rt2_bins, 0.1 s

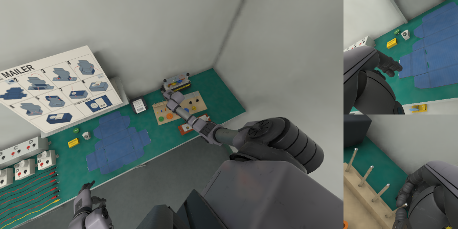R 542 -366 856, 7 -2 -100, 98 -20 7, 0, tips 15 37 107, 21 52 109, 5 44 71, -11 40 63, -27 37 57. L 381 347 1005, 0 0 -100, -100 0 0, 96, tips 15 12 123, 26 -105 124, 5 -106 125, -16 -106 122, -40 -102 103. Base. Camera 197 -42 1727, 24 -27 -93, -74 -67 0

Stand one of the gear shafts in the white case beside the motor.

0 126 129 137 128 128 127 255 128 128 128 128 128 128 128 128 127 128 128 128 128 128 127 128 128 128 128 128 128 0 128 128 128 128 128 128 128 128 128 128 128 128 128 128 128 128 128 128
